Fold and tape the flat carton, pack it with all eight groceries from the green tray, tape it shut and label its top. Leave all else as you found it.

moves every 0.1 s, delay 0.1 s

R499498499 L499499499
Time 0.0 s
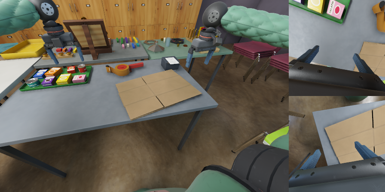C543 R573572387500600500405500470110e674536315 L404566386500600500595500530110e329529286

R500497499 L499497499
R500494498e497494504 L500494498e502498505
R499490498e497489504 L500490498e502493504
R499485498e497483504 L500485498e502488504
R500481499e497480504 L499482499e502485505
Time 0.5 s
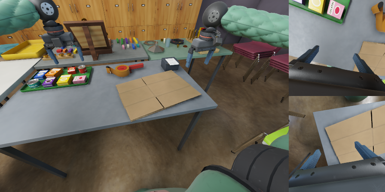C543 R573571387500600500405500470110e674536314 L405565386500600500595500530110e329529286

R500477499e497476504 L499478499e502481505
R499474499e497474505 L499475499e503479505
R499471498e496474505 L500471498e503478505
R499472499e497475505 L500472499e503479505
R499475499e497475505 L499475499e503480505
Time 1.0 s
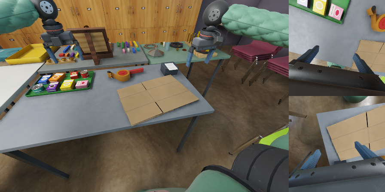C543 R573570387500600500405500470110e674536315 L405564386500600500595500530110e329528286

R499476499e497475504 L499477499e502480505
R499476498e497475504 L499477498e502480504
R500477498e497477504 L499478498e502482505
R500476499e497476504 L500477499e503481505
R499479499e497477505 L500479499e503482505
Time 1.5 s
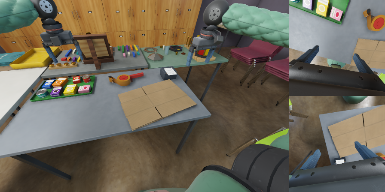C543 R573569387500600500405500470110e674535314 L405564386500600500595500530110e329528286

R499480498e497478505 L499480498e502483505
R499477498e497476505 L499478498e502481505
R499474499e497474505 L499475499e503479505
R500477498e497475504 L499477498e503480505
R500479498e497477504 L500479498e503482505
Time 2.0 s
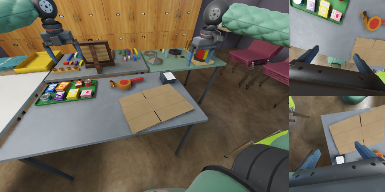C543 R573570387500600500405500470110e674536314 L404564386500600500595500530110e329528286

R499479499e497478505 L500480499e503483505
R499480499e497479506 L500481499e503484506
R499479498e497477505 L499480499e502483505
R499476498e497475504 L499476498e503480505
R499478498e497477505 L499477498e503482505
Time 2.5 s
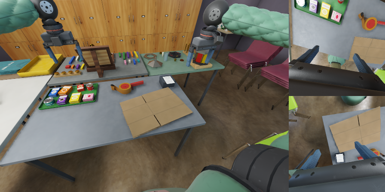C543 R573570387500600500405500470110e674536314 L405564386500600500595500530110e329528285

R500478498e497477505 L499479498e503482505
R500478499e497476505 L499479499e503482505
R499479499e497477505 L500479499e503482505
R499479498e496478505 L500479498e503483506
R499479498e497478505 L499480498e503484505
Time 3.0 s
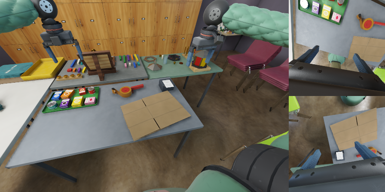C543 R573570387500600500405500470110e674536314 L405564386500600500595500530110e329528285

R499480499e497478505 L499481498e503484505
R499482498e497480505 L499483498e503485506
R499483498e497479505 L499483498e503485506
R500487498e497480505 L499486498e502486506
R500490499e497485505 L500490499e503491506
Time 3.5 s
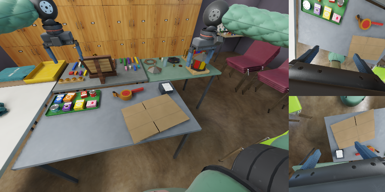C543 R573571387500600500405500470110e675536314 L404565385500600500595500530110e329529285

L500494499
R499497498
hold
hold
hold
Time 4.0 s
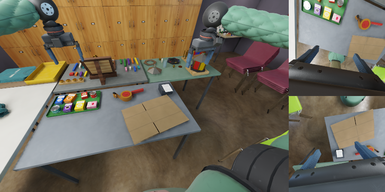C543 R573572387500600500405500470110e675536314 L405566385500600500595500530110e329529285

hold
B498495504
B493484514
B488473524
B485463532
B483458535
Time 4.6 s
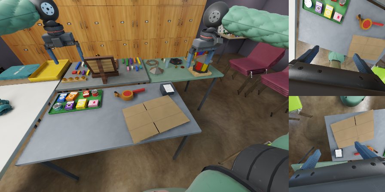C543 R574571386500600500405500470110e678537315 L405566385500600500595500530110e332528282

B483458536
B484462534
B488470527
B493482515
hold
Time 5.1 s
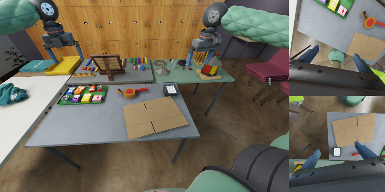C543 R572572387500600500405500470110e672535316 L404565386500600500595500530110e327529285

hold
hold
hold
hold
hold
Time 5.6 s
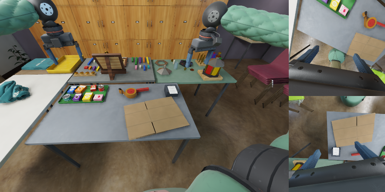C543 R573571386500600500405500470110e676536313 L405566385500600500595500530110e330529285

hold
R498498499
hold
hold
R499504499 L503505497500497500480
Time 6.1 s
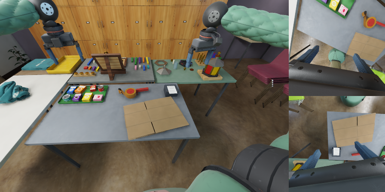C543 R573571387500600500405500470110e674536314 L404566385500600500595500530110e329529285

R501512501500500501500 L508513497500494499500
R501522503 L513526496500490499500
R499530504500501501500 L517536496501485498500
R498536505500501502500 L519543494501482498500e503517509
R498539506500501502500 L519546494500481498500
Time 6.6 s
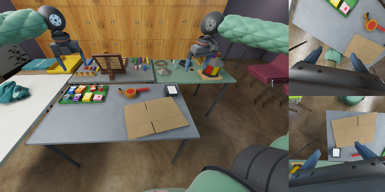C543 R573583389498600499404498471110e675540314 L411579384502600500588498547090e329535287

R498540506500501502500e496501507 L521546493500481497500
R498542507500501502500 L522547494500481497500
R499541507500500502500 L521546494500481498500
R499543506499500502500 L521546494500481498500e507521513
R499543507500501502500 L522546494500481497500
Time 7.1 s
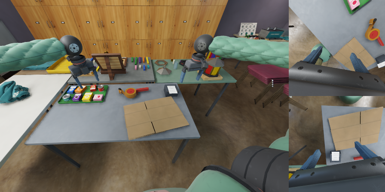C543 R572606393495600498404494472110e674543315 L423604382505600501566496575090e330545292

R499542507500501502500e492499514 L521546494499481497500
R499541506500501502500 L520545494499481497500
R499542506500501502500 L521546494500481497500
R499543506500501502500 L521547494499481497500
R499541507500501502500 L521546494499481497500e512529513
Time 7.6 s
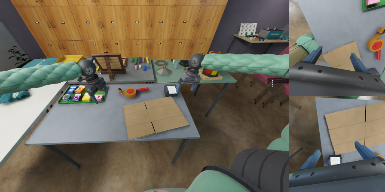C543 R572631397491600497404490474110e672545320 L434630379510600502535495594090e334559297

R499542507500501502500 L521546494499481497500e514529514
R499543507500501502500 L522546494499481497500e514531513
R499542506500500502500e486512520 L521546494498481497500e515531513
R499539506500500502500e487518519 L521545494498481497500
R499536506500501502500e489519517 L520543495499482498500
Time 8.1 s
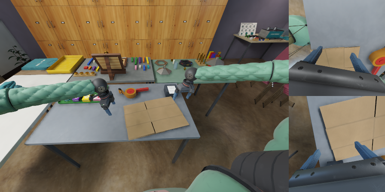C543 R572654401487599496404487475110e667550328 L446656376514599503499497600090e340574302

R499533505 L518540495499483498500
R499523503 L514528496499488498500
R499515502500500501500 L508519496499492498500
R499506500 L503508498500496499500
hold
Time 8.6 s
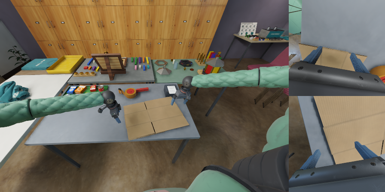C543 R572669404485599496404484476110e664555331 L453673375516599504476500597090e344585303

hold
R500498499 L500498499
hold
hold
R499497498 L499498498
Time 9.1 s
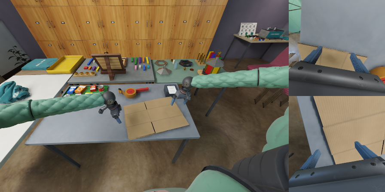C543 R572669404485599496404484476110e664555332 L454673375516599504476500597090e344585303

R499496498 L499497498
hold
hold
R500498498
hold
R498503498 L497503498
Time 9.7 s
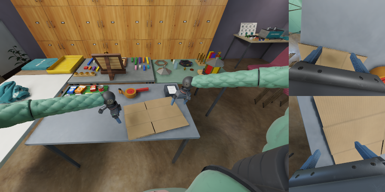C543 R572669404485599496404484476110e664555331 L454673375516599504476500597090e344584303

R494513498 L491512496
R492522497e487514515 L486522495
R490526497e486518516 L486528495
R491526497e486514516 L491526496
R494518498e488507514 L497519498
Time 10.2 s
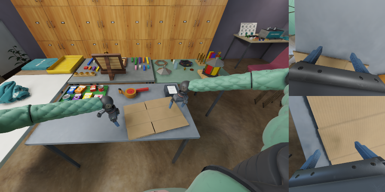C543 R568680403485599496404484476110e660560336 L449685373516599504476500597090e343590300

R495508498 L501509499
R493502496
R490498496
R488498496 L499499499
R487498496
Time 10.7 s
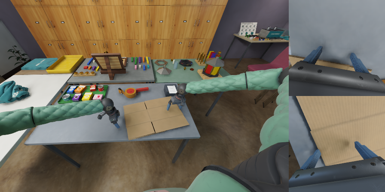C543 R563682402485599496404484476110e658560339 L449687373516599504476500597090e343591300

R486498495
R486498495
R487498495
R488499496 L501498499
R490499496 L503498500e507499507
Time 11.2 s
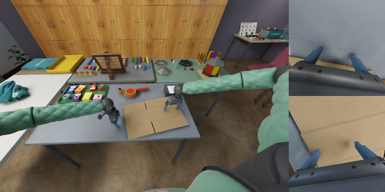C543 R557682400485599496404485476110e655561342 L449687373516599504476500597090e343591300

R492497497 L504499500
R492494497
R492492496
R491488496
R491487496
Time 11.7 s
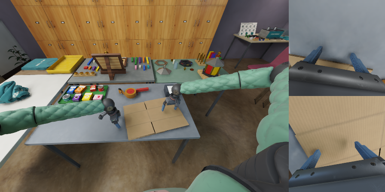C543 R552680399485599496404484476110e653560344 L450688373516599504476500597090e344591301

R491486497
R493484498
R496482498
R499480498
R500477499e500492501 Le504503503
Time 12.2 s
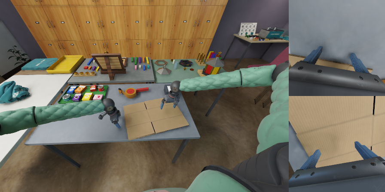C543 R550672398485599496404484476110e655558343 L450688373516599504476500597090e344591301

R499474498 L499498499501500498500
R496470498 L499497499502500493500
R494475497 L498498498502500492500
R496485498 L498499498
hold
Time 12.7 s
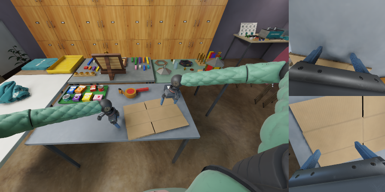C543 R548660398485599496404485476110e657555341 L450687373524597506476500597090e342593297

R500499500
hold
R502500499
R507504500 L498499498500500501500
R516510502 L498500497500500502500
